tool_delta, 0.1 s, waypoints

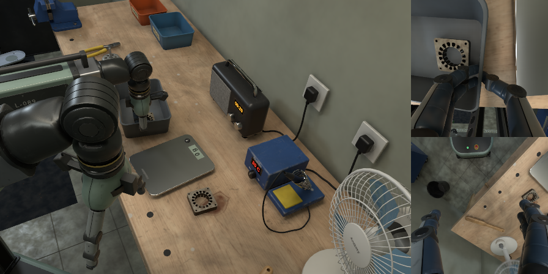R -113 522 306, 0 100 0, 31 0 95, 126, tips 0 -75 146, 12 74 147, -12 74 147. L -147 774 792, -4 99 12, 30 12 -94, 0, tips 0 7 145, 12 -7 146, -12 -7 146. Camera 830, 5 71 70, 100 -7 0

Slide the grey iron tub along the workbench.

R500500500 L499501500500500500501t500470480i500524486m500524486
